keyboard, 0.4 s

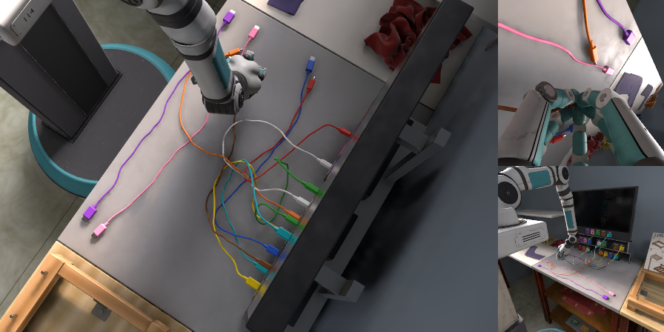R 6 1212 525, 21 78 59, 76 -51 39, 5, tips 0 -17 145, 6 -6 143, 4 5 144, -6 5 144, -16 -1 145. Base. Camera 1274, 1 98 22, 100 -1 0

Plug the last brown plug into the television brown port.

> a3 r65 s32 i3 e15 l1 x4
